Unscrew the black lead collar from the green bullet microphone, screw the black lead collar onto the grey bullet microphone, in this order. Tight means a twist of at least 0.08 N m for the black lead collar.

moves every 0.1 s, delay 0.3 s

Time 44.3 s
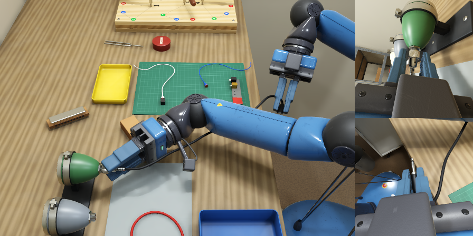C544 R557662419473564428406500535011e646649441 L464663376422513438500598520027e575634371

L500501499
L500501498
hold
hold
hold
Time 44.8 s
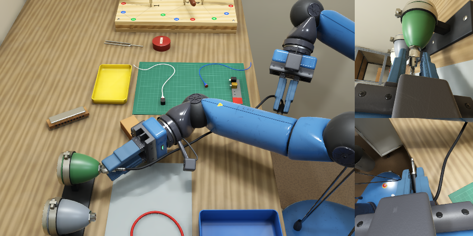C544 R557662419473564428406500535011e646649441 L464663376422513438500598520027e575634371

hold
L500499501
L500498501500500500481
hold
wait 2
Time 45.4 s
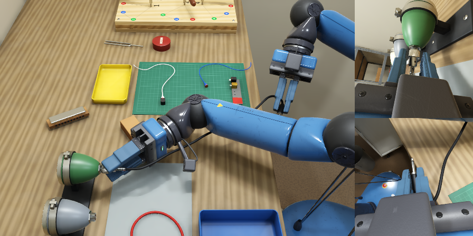C544 R557662419473564428406500535011e646649441 L464663376422513438500598520027e575634371

hold
hold
L500499500502500500500
L500500500512500500500
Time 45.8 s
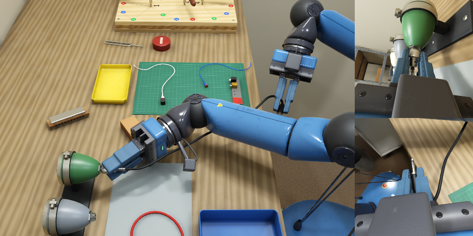C544 R557662419473564428406500535011e646649441 L464663376422513438500598520018e575634371

L500501500524500499500
L500502500536500499500
L500502501545499499500
L500502502548499499500
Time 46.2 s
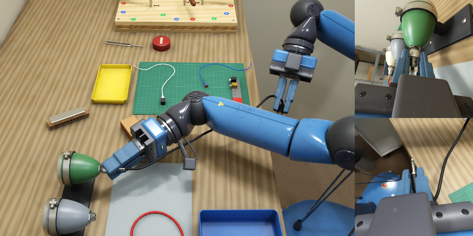C544 R557662419473564428406500535011e646649441 L464663376422525442501592539018e577636369

L500502502549499499500
L500502503550499499500
L500501503550499499500
L500501504549499499500
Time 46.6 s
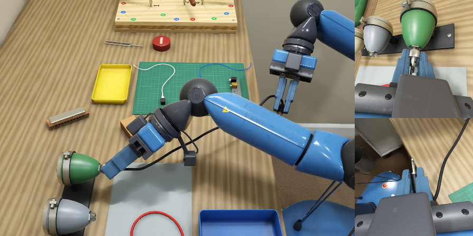C544 R557662419473564428406500535011e646649441 L464664377423559474502543590018e581641360

L500500504549499499500
L500499504548499498500
L500499504546499498500
L500498504542499498500
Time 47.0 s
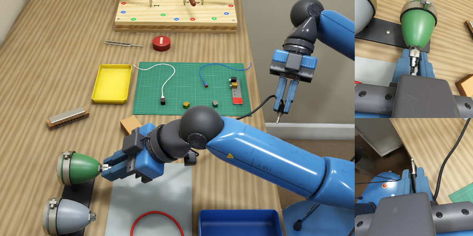C544 R557662418473564428406499535011e646649441 L464664378424561523503468595018e585645349

L500498504538499498500
L500498503536499498500
L500497502532500498500
L500498502526500498510
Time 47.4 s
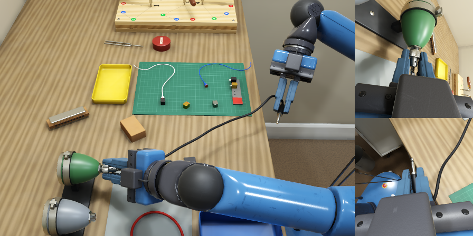C544 R557662418473564429406499535011e646649441 L464664379424535555502417555018e588647343

L500498502514500499509
L500499502504500499500
hold
hold
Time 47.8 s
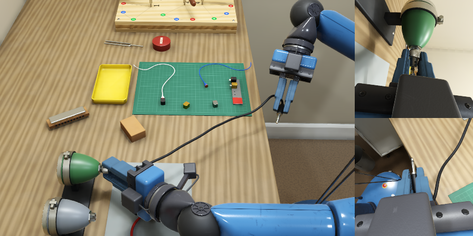C544 R557662419473564428406500535011e646649441 L464663379424512564501402520018e588647341

hold
L500500500497500500500
L500501500487500500500
L501502500476500501500
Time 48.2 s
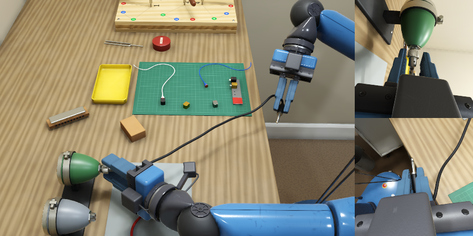C544 R557662419473564428406500535011e646649441 L464663380425513564500402520027e587646341

L501502500469500501500
L501502499465500501500
L500502498461500501500
L499502497457500501500
